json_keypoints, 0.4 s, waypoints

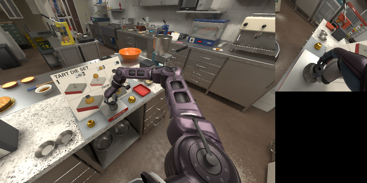R 523 -217 89, -1 0 -100, 21 98 0, 26, tips 13 19 104, 20 57 105, 5 57 105, -9 36 47, -18 35 43. Base. Head -43 41. Camera 115 -61 534, 56 -51 -66, -68 -73 0
{"arm": {"points": [523.3, -217.6, 209.4, 517.8, -239.8, 89.4, 527.4, -195.1, 89.4], "thumb": [13.2, 18.8, 104.4], "index": [19.8, 57.5, 105.4], "middle": [4.8, 56.8, 104.7], "ring": [-8.9, 36.0, 46.9], "little": [-18.2, 34.8, 43.1]}, "base": [0.0, 0.0, 0.000], "head": [-0.745, 0.711]}

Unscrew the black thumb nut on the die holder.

{"arm": {"points": [521.0, -216.8, 209.1, 500.0, -233.3, 89.2, 541.8, -202.1, 88.9], "thumb": [13.2, 15.9, 104.3], "index": [19.7, 61.1, 105.4], "middle": [4.9, 61.3, 104.7], "ring": [-8.9, 36.0, 47.9], "little": [-18.2, 33.8, 45.1]}, "base": [0.1, 0.7, 0.001]}
